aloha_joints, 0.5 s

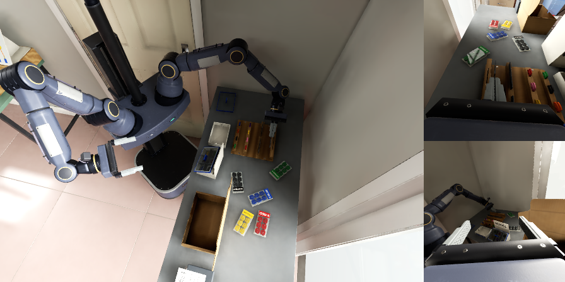R joints 38 4 3 117 62 83 55, 386 -219 393, 39 91 -16, 90 -41 -12, 110. L joints 34 61 -5 58 47 64 58, 614 376 85, 42 -67 -61, -85 -53 0, 1. Torso joints 575. Base. Camera 869 -263 1131, -38 32 -87, 70 71 -4
[0.594, 1.067, -0.095, 1.005, 0.815, 1.121, 1.015, 0.01, 0.671, 0.075, 0.044, 2.048, 1.075, 1.453, 0.968, 1.00, 0.575, 0.000, 0.000, 0.000]

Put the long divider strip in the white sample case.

[0.610, 0.779, -0.029, 1.632, 0.908, 0.849, 0.754, 0.00, 0.670, 0.076, 0.044, 2.048, 1.075, 1.452, 0.969, 1.00, 0.575, 0.000, 0.000, 0.000]
